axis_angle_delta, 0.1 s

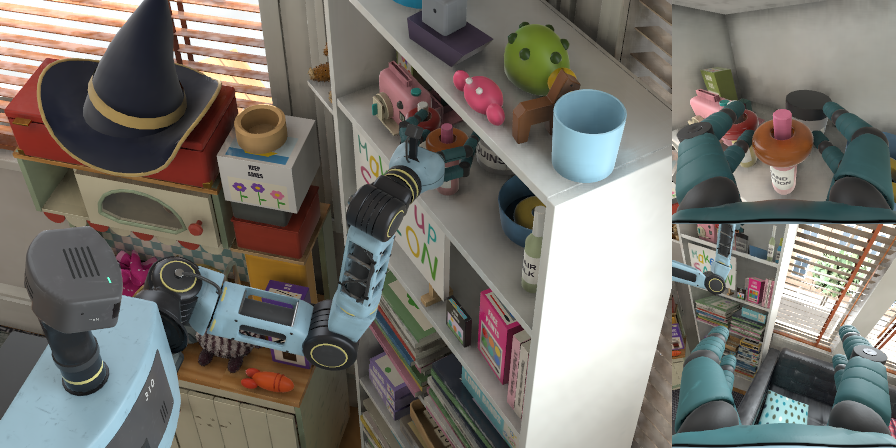R 324 -338 1405, 56 82 -11, 81 -52 26, 112, tips 19 -66 131, 19 66 131, -19 66 131, -19 -66 131. L 455 519 1578, 26 96 -9, 97 -26 0, 81, tips 19 49 131, 19 -49 131, -19 -41 132, -19 39 132. Camera 735 -711 2695, -25 65 -72, 95 30 -6

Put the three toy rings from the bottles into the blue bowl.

right position: 0.0 0.0 0.0; rotation: 1.00 -0.06 -0.04 0.1
left position: 0.0 0.0 0.3; gripper: 8.2; thumb: 0.0 0.0 0.0; index: 0.0 0.0 0.0; middle: 0.0 0.9 0.0; ring: 0.0 -0.9 -0.1
